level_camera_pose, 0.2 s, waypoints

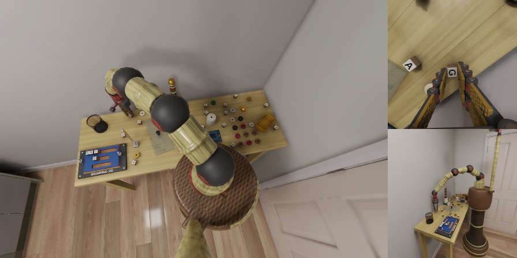R -453 1025 610, 0 100 0, -89 0 46, 21. Camera 1067, 1 90 43, 100 -1 0
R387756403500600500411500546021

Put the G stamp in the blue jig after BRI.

R385746399500600500411500546014
